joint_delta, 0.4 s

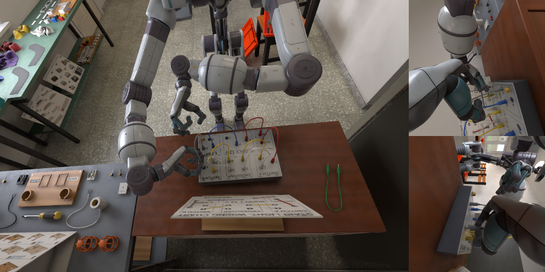R joints 75 31 -39 65 122 -105 -150, 752 -135 86, 14 86 -49, -95 25 16, 0, tips 22 43 133, 28 67 135, 9 56 79. L joints 97 9 -92 117 6 -107 23, 626 -155 155, 66 55 -51, -64 77 0, 28, tips 24 -24 133, 25 -91 135, 9 -54 93. Torso joints 462. Base. Camera 1030 -27 799, -49 -12 -86, 3 99 -16

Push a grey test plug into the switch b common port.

R499498499496497500496500t505517491i503486492m500500500 L500500500499500501500501t500500501i500500500m500500500 B500500500
